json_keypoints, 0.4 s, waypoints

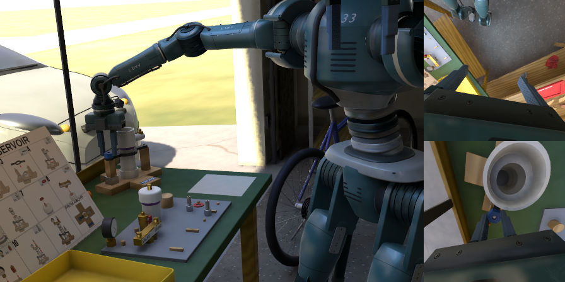R 468 -602 126, 0 0 -100, -79 62 0, 26. L 300 292 482, 0 0 -100, 0 100 0, 110. Base. Camera 932 961 579, -45 -85 -26, -88 48 -6
{"right": {"points": [467.2, -601.7, 246.2, 485.9, -616.0, 126.3, 449.6, -587.7, 126.1]}, "left": {"points": [300.2, 292.0, 602.1, 300.1, 356.9, 482.1, 300.4, 226.9, 482.2]}, "base": [0.0, 0.0, 0.000]}

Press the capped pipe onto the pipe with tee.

{"right": {"points": [466.5, -601.1, 246.9, 491.0, -619.9, 127.0, 442.9, -582.3, 126.9]}, "left": {"points": [300.1, 292.0, 602.1, 300.1, 356.9, 482.1, 300.3, 226.9, 482.2]}, "base": [0.1, -0.1, 0.000]}
